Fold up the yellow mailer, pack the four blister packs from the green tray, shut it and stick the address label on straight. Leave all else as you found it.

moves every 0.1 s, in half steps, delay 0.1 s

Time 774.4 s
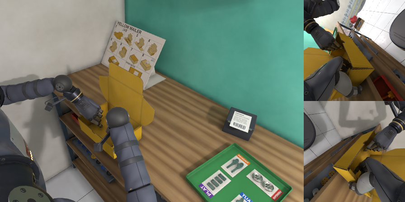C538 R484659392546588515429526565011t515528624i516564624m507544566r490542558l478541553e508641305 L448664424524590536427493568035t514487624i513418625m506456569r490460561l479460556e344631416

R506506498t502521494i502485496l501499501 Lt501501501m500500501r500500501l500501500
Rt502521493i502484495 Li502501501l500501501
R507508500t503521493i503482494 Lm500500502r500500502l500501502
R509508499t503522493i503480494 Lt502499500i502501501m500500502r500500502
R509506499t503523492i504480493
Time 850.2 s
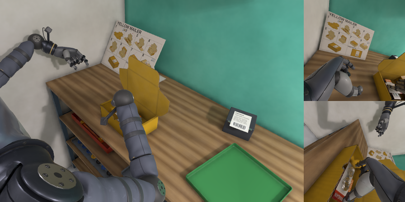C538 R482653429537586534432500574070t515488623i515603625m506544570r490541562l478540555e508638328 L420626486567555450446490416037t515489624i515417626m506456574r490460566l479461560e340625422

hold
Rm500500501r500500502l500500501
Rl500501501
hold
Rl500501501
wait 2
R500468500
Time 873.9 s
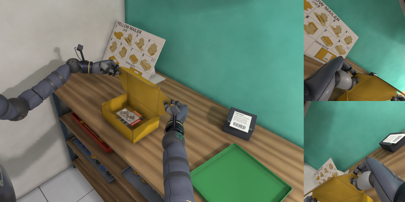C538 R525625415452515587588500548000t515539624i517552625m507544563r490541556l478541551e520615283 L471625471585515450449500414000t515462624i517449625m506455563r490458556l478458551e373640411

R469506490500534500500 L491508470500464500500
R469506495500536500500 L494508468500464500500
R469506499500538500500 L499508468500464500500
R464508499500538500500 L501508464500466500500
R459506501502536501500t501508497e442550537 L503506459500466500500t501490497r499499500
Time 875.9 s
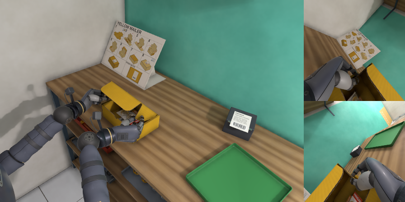C538 R496641407533514593594500466000t514539624i517556625m507545563r490543556l478542551e478651297 L462641442594514531531500405000t513463624i519446626m506455563r490457556l478458551e372662349

Lt505486495
hold
Lt504489496i500515494
Rt504511496 Lt501496499i500505498
Lt498501500i501499500e489500512
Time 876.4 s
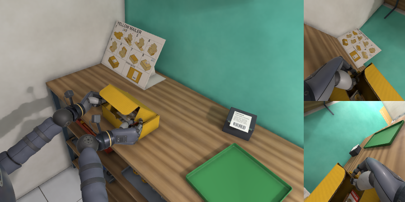C538 R496643407533515593594500467000t514540624i517555625m507545563r490543556l478542551e478651296 L462643442594514530531500405000t515462624i518447626m506455563r490457556l478458551e371662349

Lt498502500i501498500
Lt499503500i501497500
Lt499504500i500497500
Lt500511500i498488499m500501505r500500503l500501501
L502502501t501518500i498478498m500500506r500502506l501502505
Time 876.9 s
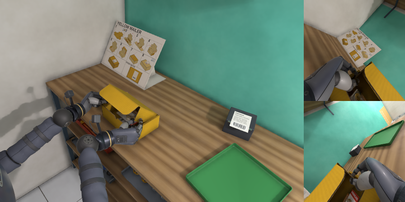C538 R496643406533515593594500467000t516539624i517556625m507545563r490543556l478542551e478651296 L462643441594515530530500405003t514467624i519442627m506455563r490457556l478458551e370662350

Lt501523500i497469496m500500506r500501504l500501504
Lt501523500i498469496m500500506r500502507l501501506
Lt501514500i499486500m500501505r500501507
Li499499502r500501508l501501504
Rt501510497 Lm500500502r500500506
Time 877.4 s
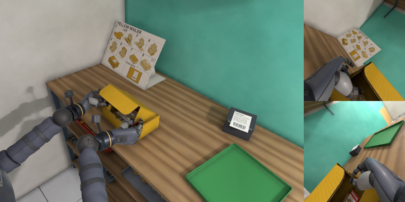C538 R496643406533515593594500467000t516540623i517556625m507545563r490543556l478542551e478651296 L462643441594515529530500404049t515495625i515404623m506456572r490459564l478460557e369662351

Li500504501r500500505
hold
hold
Lr500500502e495500506
Lr500500501
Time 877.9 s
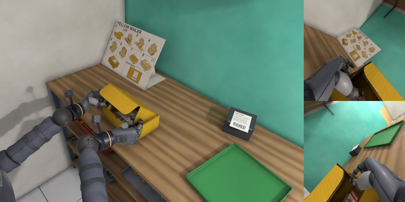C538 R496643406533515593594500467000t515539624i517556625m507545563r490543556l478542551e478651296 L462643441594515529530500404048t515497625i515410625m506456574r490460568l479461559e369662351

Le492500511
hold
L500506500r501500500e488500510
L485502485e464496504
L461496471r500500499e435492500
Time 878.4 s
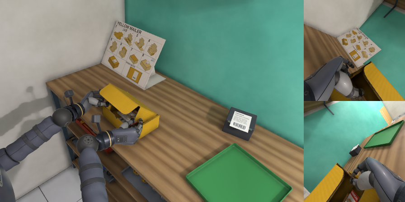C538 R496643407533515593594500467000t515539624i517555625m507545563r490543556l478542551e478651296 L461643441594515529530500404048t515497625i515410625m506456574r490460568l479461559e364661354

L433488476e405482513
Rt502511496i502485494 L419480491502500501500e396474522
L444478500511506510500r500500499
L482482495520512517500
L504484493525514522500
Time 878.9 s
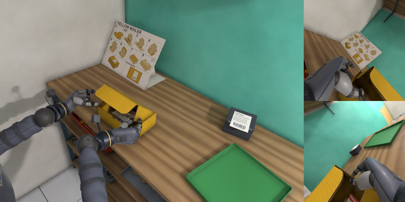C538 R495643407532515594595500468000t516539624i518554625m507545563r490543556l478542551e478651296 L446639437594517528528504404048t515497625i515410625m506456574r490460567l479461559e344657358

L506482492525514525500
L505482491527514526500
L505484491527516526500e464470560
L505482491525516525500e464466565
L505482491525514525500e469464563
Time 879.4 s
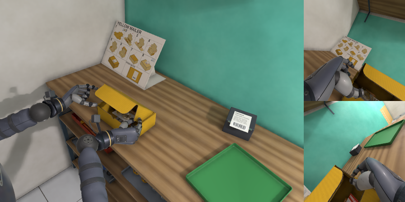C538 R495643407532515594595500468000t516539624i518553625m507545563r490543556l478542551e478651296 L447635434592533522511532406048t515497625i515410625m506456574r490460567l479461559e335651372

L505484491525514525500
L507482490525516525500
L507482490525516525500
L505484491525514525500
L506484489525514525500
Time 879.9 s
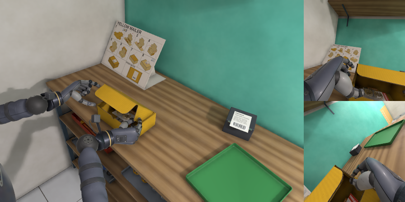C538 R495643407532515594595500468000t516539624i518553625m507545563r490543556l478542551e478651296 L449631432585549519488553416048t515497625i515410625m506456574r490460567l479461559e328640388

L506484489525514525500e488444562
L506482489525514525500e490440562
L506482489525516525500e495440556
L507484490525516525500e499440554
L508484489525514525500e503440551
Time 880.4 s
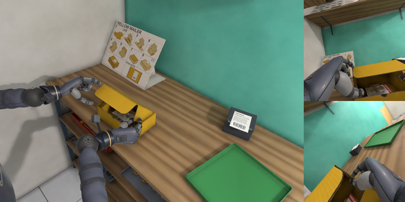C538 R495643407532515594595500468000t516539624i518553625m507545563r490543556l478542551e478651296 L450627429575562522464566434048t515497625i515410625m506456574r490460567l479461559e325625404

L506482488525514525500
L507484490525514525500
L516484490515512524500
L526482493503508524500
L538482497489504526500
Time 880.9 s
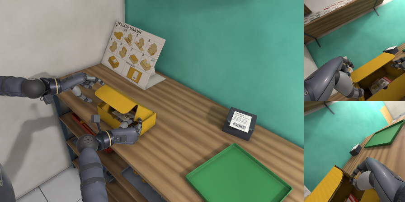C538 R495643407532515594595500468000t516539624i518553625m507545563r490543556l478542551e478651296 L452624426562573528442567455048t515497625i515410625m506456574r490460567l479461559e328612416

L546484499475502525500
L551482497471500525500
L553482498471498525500
L553484498471498525500
L550486499471498525500
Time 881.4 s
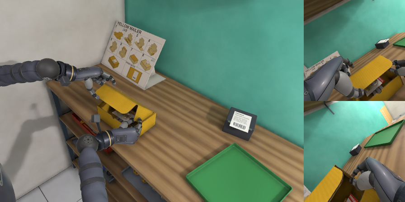C538 R495643407532515594595500468000t516539624i518553625m507545563r490543556l478542551e478651296 L463620425543590511428542445048t515497625i515410625m506456574r490460567l479461559e350614426

L542496502473496526500
L533508506474494527500
L528514508476492528500
L526516507476490528500
L528516508476490528500e563474506
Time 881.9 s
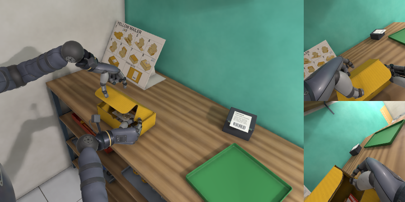C538 R495643407532515594595500468000t516539624i518553625m507545563r490543556l478542551e478651296 L473620425519597488424507435048t515497625i515410625m506456574r490460567l479461559e375613430

L528516508477492526500e559472504
L517508507484494517500
Rt502513496i501487495
hold
hold
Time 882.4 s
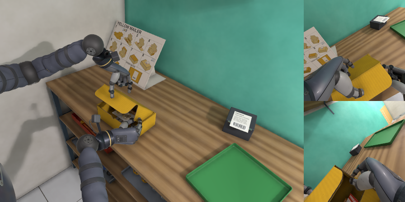C538 R495643407532515594595500468000t516538624i517553625m507545563r490543556l478542551e478651296 L477623426502596473429482431048t515497625i515410625m506456574r490460567l479461559e386608431

Rt502510497i502490496 L496506500500498500500
Rt501504499i501496499 L491512500500494500500
Rt500499500i500501500 L489514499500494500500
Rt500498500i500502500 L491512500500494500500
Rt500497500i500503500 L491512500500494500500
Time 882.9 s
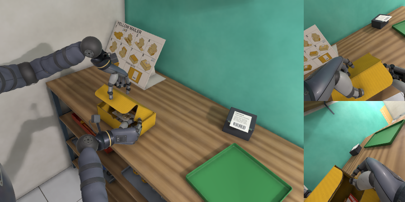C538 R495643407532515594595500468000t516538624i517554625m507545563r490543556l478542551e478651296 L476625426503596473432482429048t515497625i515410625m506456574r490460567l479461559e385610430

Rt500496500i499504500 L489514499500494500500
R500500500t500489500i499512500m500500502r500498503l500499501 L489514499500494500500
R496498498t499490500i498512500m500499507r500498506l501498505 L489512499500494500500t499500500
R484496487500494500500m500499505r500498506l500499504
R471494478500490500500m499499507r500500503l501499506 L496506500
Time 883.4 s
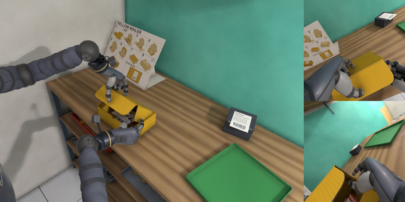C538 R495644407532515594595500468012t516528625i516565625m507544565r490541559l478540552e478651296 L473628426505596473436483425049t516497625i516409625m506456574r490460567l479461559e382611430

R466492471500488500500m499500505r500500502 Li499502500
R468488465500488500500m500500505r500500502l501499504e511506465
R487488451m500500502l500500502e520504454
R506486440m500500502r500500502e522502446
R511490458r500500502 Li499503501
